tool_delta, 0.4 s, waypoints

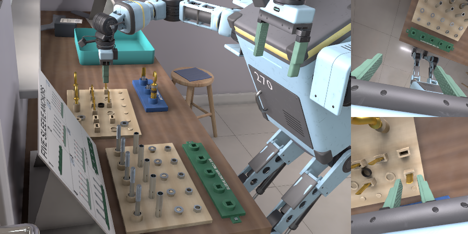R -214 611 1420, 1 100 1, -22 0 97, 32. L 235 270 795, 0 100 0, -41 0 91, 110. Base. Camera 689, 4 47 88, 100 -9 0

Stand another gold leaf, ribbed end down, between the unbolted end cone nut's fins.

R500500499500500500468 B500500500
